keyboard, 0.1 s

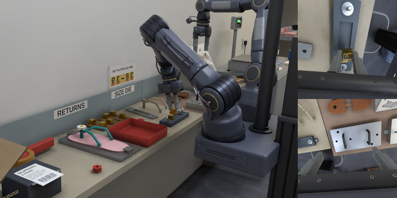R 281 249 1867, 0 100 0, 59 0 81, 110. L 132 482 1577, 19 98 -11, 84 -22 -50, 23. Camera 1351, 1 27 96, 100 -4 0

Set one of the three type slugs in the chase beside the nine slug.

L> a1 f4 x22
